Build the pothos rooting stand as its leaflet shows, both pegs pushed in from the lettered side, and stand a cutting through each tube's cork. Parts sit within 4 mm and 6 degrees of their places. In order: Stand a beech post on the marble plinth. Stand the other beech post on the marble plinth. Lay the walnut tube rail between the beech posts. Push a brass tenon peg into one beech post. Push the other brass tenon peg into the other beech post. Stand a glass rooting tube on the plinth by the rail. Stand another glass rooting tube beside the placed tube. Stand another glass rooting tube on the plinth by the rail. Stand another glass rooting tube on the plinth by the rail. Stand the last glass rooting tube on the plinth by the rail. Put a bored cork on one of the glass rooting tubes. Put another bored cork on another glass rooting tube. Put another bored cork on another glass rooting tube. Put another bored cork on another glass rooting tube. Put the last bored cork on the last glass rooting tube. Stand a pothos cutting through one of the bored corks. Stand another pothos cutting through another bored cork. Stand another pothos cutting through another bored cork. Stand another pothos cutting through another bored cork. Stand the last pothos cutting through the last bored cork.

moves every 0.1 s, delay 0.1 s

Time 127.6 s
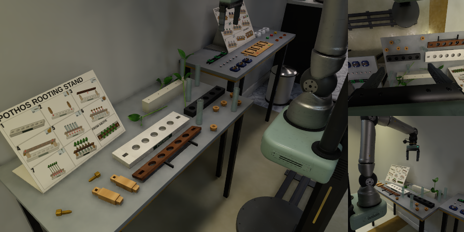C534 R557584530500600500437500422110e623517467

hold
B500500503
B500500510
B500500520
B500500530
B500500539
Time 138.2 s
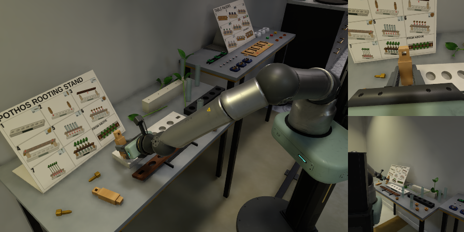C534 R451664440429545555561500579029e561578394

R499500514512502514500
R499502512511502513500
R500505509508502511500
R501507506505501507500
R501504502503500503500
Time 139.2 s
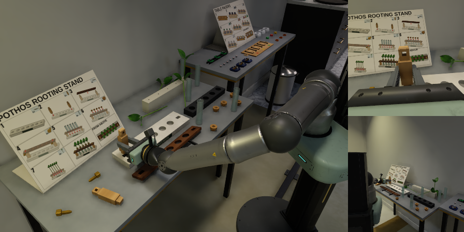C534 R451665447424514563564500577029e565606382

R500511500
R500511501
R500510501
R500509500
R500506500
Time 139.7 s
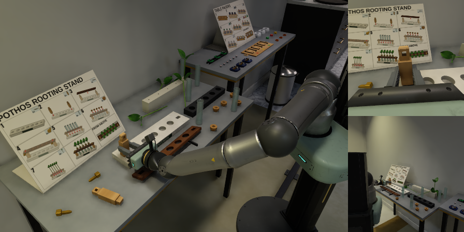C534 R451671447424514563564500577029e564610382

hold
hold
R500502500500500500515
hold
hold
hold
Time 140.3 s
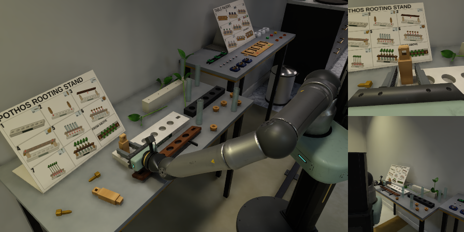C534 R451672447424513563564500577044e564611382

R505499496
R514497488
R521496482499500499500
R523496480499500498500
R517497479497499496508
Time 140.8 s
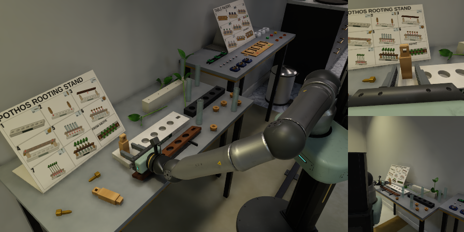C534 R457671442424514563564500577044e568608378

R508499479493498492500
R501500480490497488500
R498500480490497486500
R495500478490496485500
R493500477489496485500
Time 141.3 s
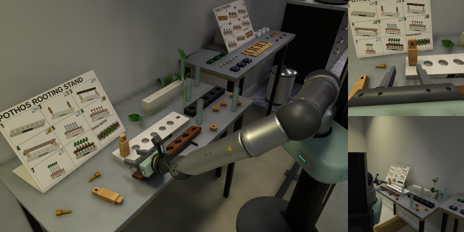C534 R461671430425535557560500580052e571591379

R492500477489496485500
R491500477489496485500
R491500478490496485500
R491500478490496484500
R490500478490496484500
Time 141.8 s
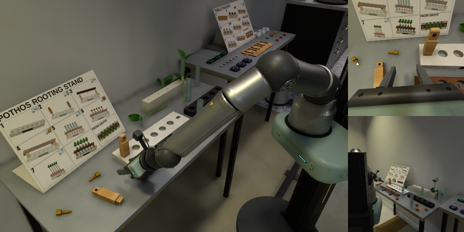C534 R457671417436565541554500584052e559570401

R490500478491495484500
R491501478491495484500
R491503479491496484500
R491505481491496484500
R491507481492496484500
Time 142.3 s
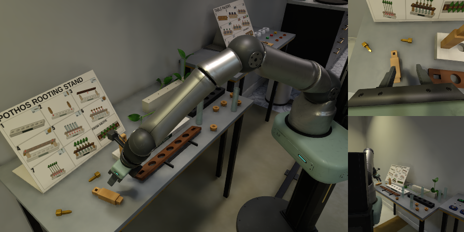C534 R451671405457587523547500588052e546571423

R492508485493497486500
R495510490495498490500
R497509495497498495500
hold
hold
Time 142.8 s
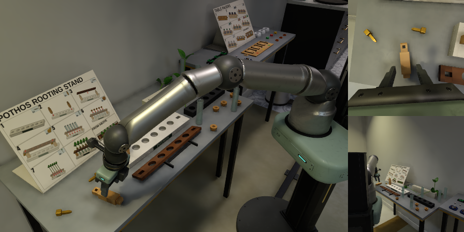C534 R447675398476597511542500591052e538588429

hold
R497508501
R495516502
R495522503
R495523503
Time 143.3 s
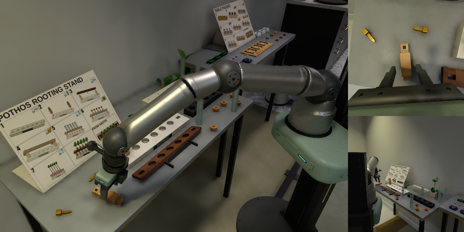C534 R446678398476597511542500591052e537591429

R496519502
R497513501
R498505500
hold
R500500500
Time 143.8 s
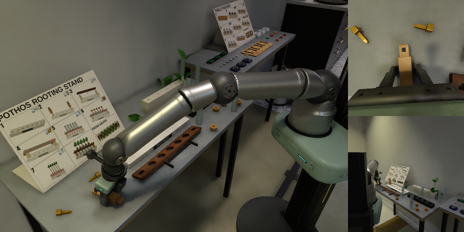C534 R444687399476597511542500591052e536599428

R500500500500500500460
R500500500500500500460
R500500500500500500462
hold
R500499500
R500492500
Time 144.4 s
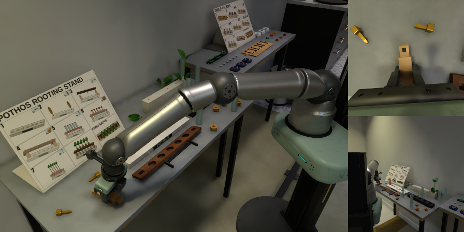C534 R444687399476596511542500591029e536599428

R501486500500502500500
R503487501500506500500
R505491500500510500500
R506494500500514499500
R506495501500517499500
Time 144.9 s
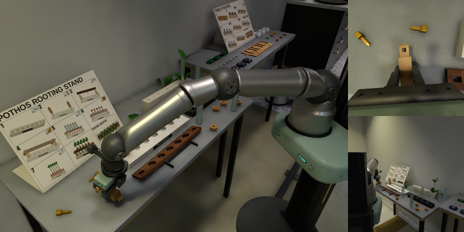C534 R445682399477596513550500587029e536595428

R506495502500518500500
R507495501500518500500
R507496501500518500500
R506496502500518500500
R506495502501518500500
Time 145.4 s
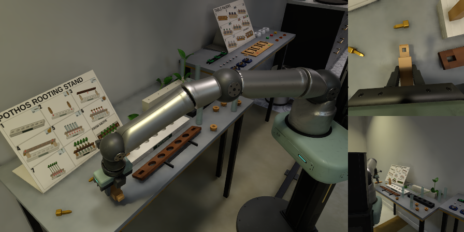C534 R449679400483597519576500565029e538595424

R506496501501518500500
R507497501500518500500
R507496503500518500500
R506495502500518500500
R507496501500518499500
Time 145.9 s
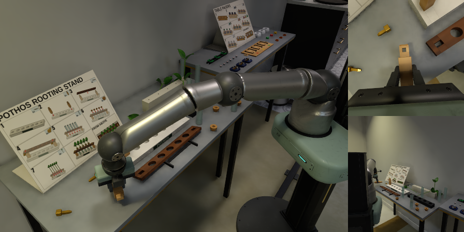C534 R453677401491597524594500534029e538597422

R507497502500518499500
R507496502500518500500
R507497502500518500500
R507496502500518500500
R507497502500518500500
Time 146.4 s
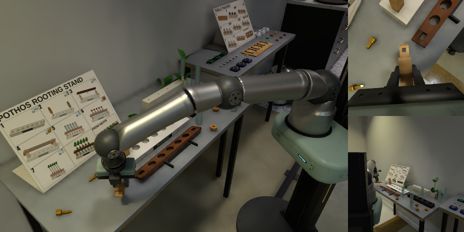C534 R456675402500597526600500499029e538599421

R506496502500518500500
R506497503500518499500
R506497504500518500500
R506497504500518500500
R506497503500518500500
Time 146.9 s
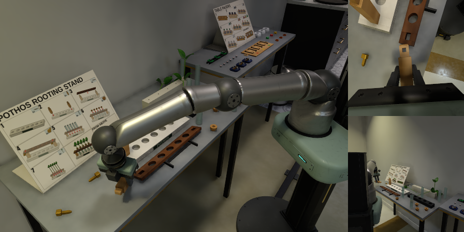C534 R460673403509597524593500464029e537600422

R505498504500518500500
R505497505500518500500
R504498505500518500500
R503500504500518499500
R503500505500518499500
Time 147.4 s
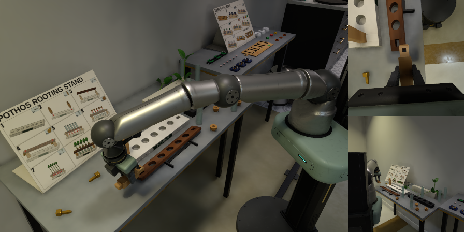C534 R463671406517597520575500434029e537599424

R501501505500517500500
R500500506500518500500
R500502505500518500500
R499502505500518500500
R498502504500518500500
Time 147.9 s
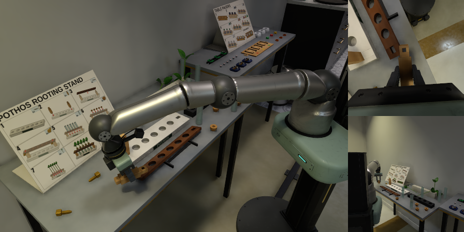C534 R463672408523597513548500412029e535602428

R497503505500518500500
R497503504500518500500
R497503503500518500500
R497503503500518500500
R497503504500518500500
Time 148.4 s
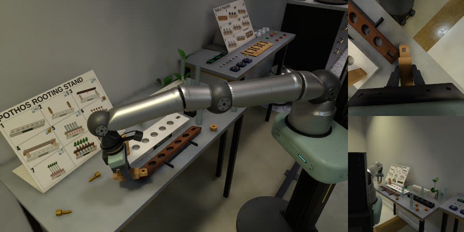C534 R462674411526597504514500401029e534610431

R496503504500518500500
R495504503499518500500
R496503502499518500500
R496503502500518500500
R495504502500518500500
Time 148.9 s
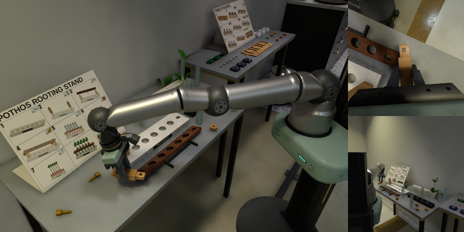C534 R460675412526597494479500402029e533614434

R494504503500518500500
R494504502500518500500e500495505
R494504502500518501500
R494503502500518500500
R494503502500518500500
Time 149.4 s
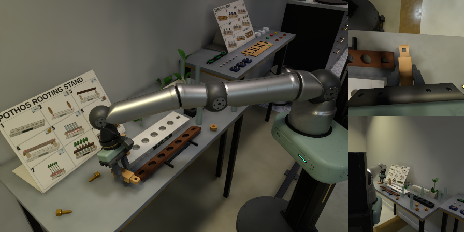C534 R457678414522597486446500416029e533610437

R495504502500516500500
R497501502500510500500
hold
hold
hold
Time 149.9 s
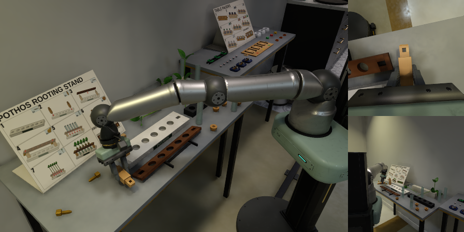C534 R455679415518596481428500431029e532608439

R497501500500508500500e500495506
R495503501500515500500
R494505502500517501500
R494506501500517501500
R494504502500513500500
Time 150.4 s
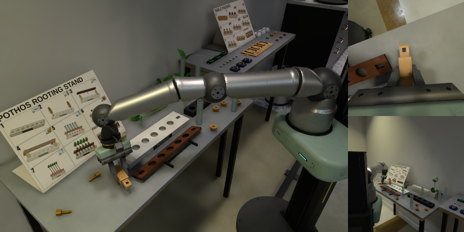C534 R453680415514597478417500445029e532605442

R495505502500508500500
R497504501500504500500
hold
hold
hold
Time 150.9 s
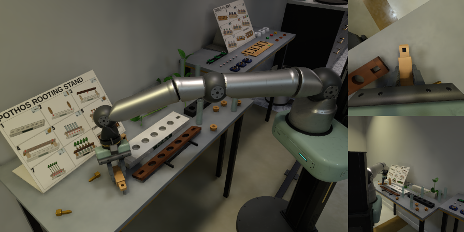C534 R451682416511597477410500457029e532606443

R500504500
R500509500
R500511499
R500509499
R500506500
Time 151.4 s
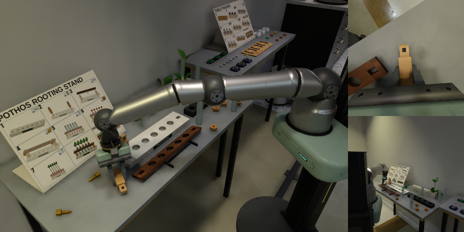C534 R451686415511597477410500457029e532609442

hold
hold
R500500500500501500515
hold
hold
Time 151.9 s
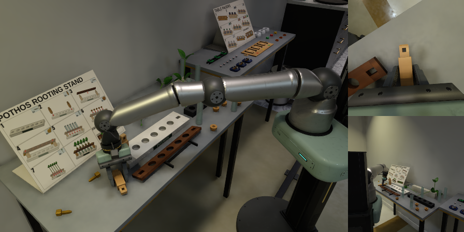C534 R451687416511597476409500458044e532610442

hold
R499498501
R498489503
R498479505
R498476505502500501500
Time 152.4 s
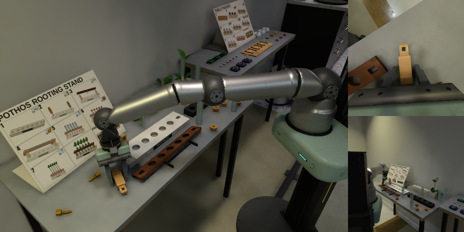C534 R450684416511597476409500458044e532610443

R498481504505500502508
R500488500509500504500
R502493497513499506500
R503495494515499507500
R503498493516500508500
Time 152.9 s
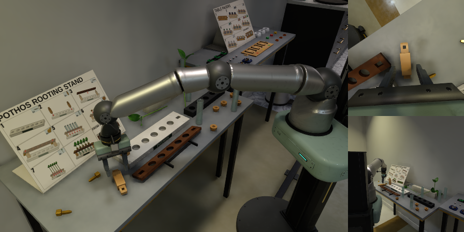C534 R450676417504600492410500457052e534595439

R503499493517500508500
R504498493517500508500
R504499493516500508500
R504499492516500508500
R504500492516500507500
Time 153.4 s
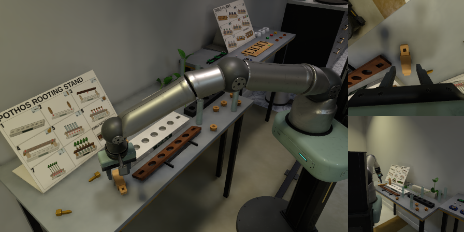C534 R452675413488597523410500457052e540586423

R504501492516500507500
R503501492517500508500
R503501492517500508500
R503502493516500508500
R503502495515500507500
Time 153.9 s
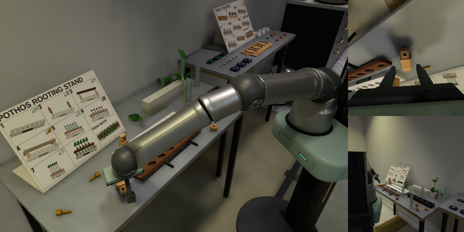C534 R454675408476582552410500457052e547590406

R501503498511500505500
R500504501508500504500
R500503501
hold
hold
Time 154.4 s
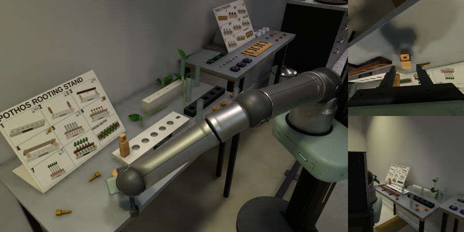C534 R455677408470571564410500457052e550598398

hold
R497506505
R495512511
R493517514
R493517515
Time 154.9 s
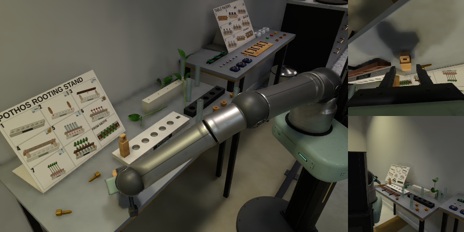C534 R453680411470571564409500457052e549600399

R494514512
R496509508
R498504503
hold
hold
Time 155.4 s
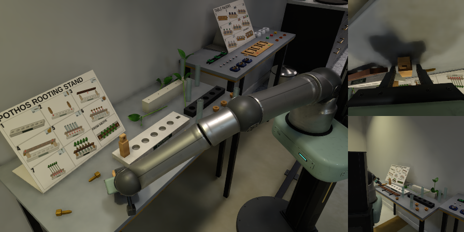C534 R451686415470571564410500457052e547605402

R500500500500500500460
R500500500500500500460
R500500500500500500465
hold
R501495500
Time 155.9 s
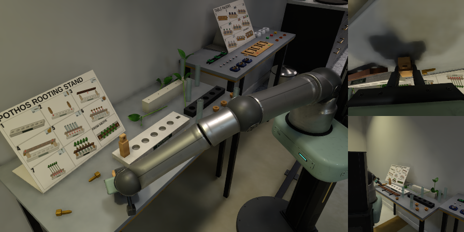C534 R451686415470571564410500457029e547605402

R501486500
R505476502498499499500
R513470507493498496500
R521469512489497494500
R526473518486496493500
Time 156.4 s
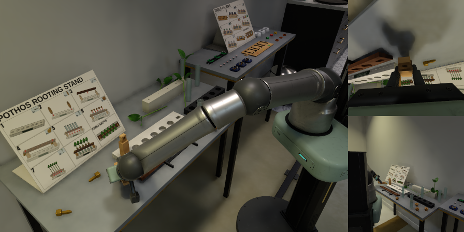C534 R455675417471576558411500455029e549591402

R528478521485496492500
R529482524485496491500
R528486528486496490500
R528488531486495490500e504460553
R528490532485495490500
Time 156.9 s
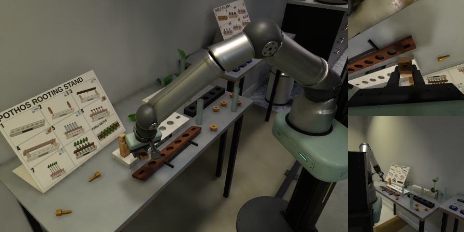C534 R471664431480593532415500447029e555559418

R527491534485496490500
R525493535486496490500
R524495537486496489500
R524497538486495489500
R523498539486495489500
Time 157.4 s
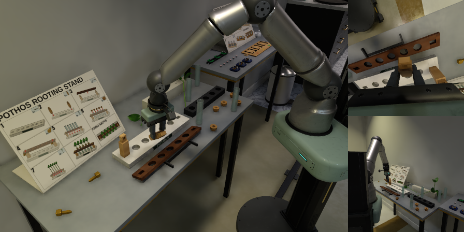C534 R486660450497600505420500440029e558545448

R522499539486496488500
R520500540486496488500
R519501541487495488500
R518501541487495488500
R516502541487496488500
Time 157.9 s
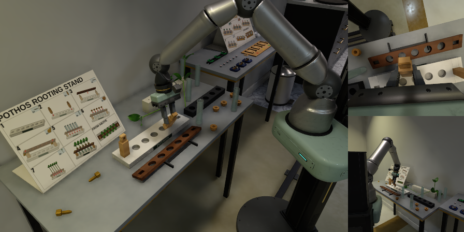C534 R498660472519596480426500432029e558547473

R515503542488496488500
R513504542488495488500
R511504541488495487500
R509505540489495487500
R506507539490496488500
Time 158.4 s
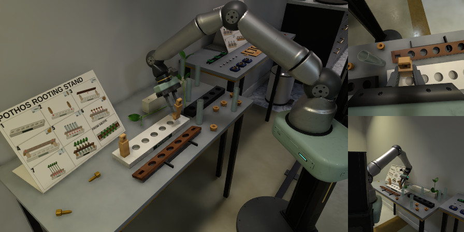C534 R505661495543581461432500426029e553563492

R503509533492497490500
R500510524495498494500
R499508513498498497500
R500504505500499499500
R500502501
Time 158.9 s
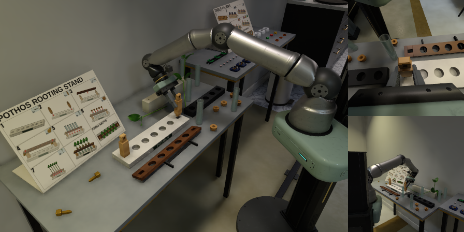C534 R506666509555570454436500423029e548584501

hold
hold
R500504500
R500508500
R499510500
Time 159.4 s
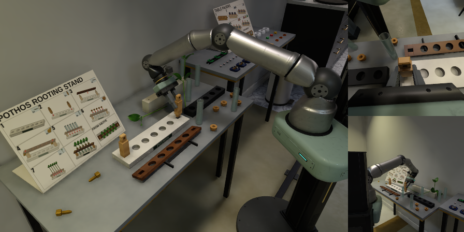C534 R506667509554571455436500423029e548585501

R499510500
R500510500
R500509500
R500505500
R500502500
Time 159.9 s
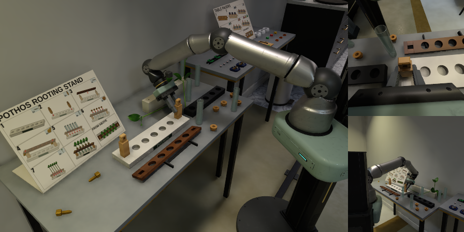C534 R506672509554571455436500423029e547588501

hold
hold
R500502500500500500515
hold
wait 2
R496495503
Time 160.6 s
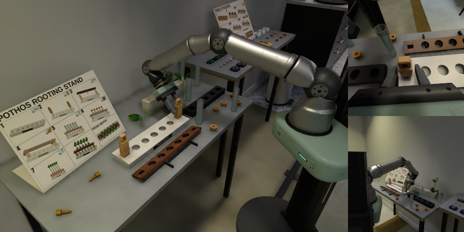C534 R506672509555570455436500423044e547589502

R490486509
R485480512501499501500
R482479511501496502500
R482482506501492504524
R483486499502488506500
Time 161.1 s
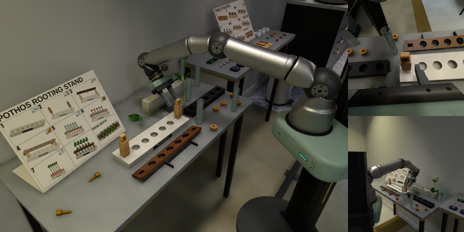C534 R500665513554572457438500421044e545594501

R485489492502485508500
R487493485502483509500
R490497481502483509500
R491500479501484509500
R493502478500484508500
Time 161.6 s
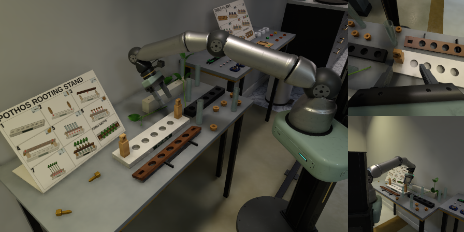C534 R492659508553581475463495407068e543586492

R495503477500484509500e505473489
R496504476499483509500
R498504476498483509500
R498506475498484509500
R499506476498484509500
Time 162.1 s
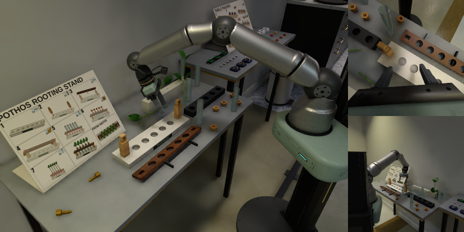C534 R489662495544589490496490401068e545572485

R500507476497484508500
R501507475496484508500
R501507475495484508500
R502508475495484507500
R503508476495484507500
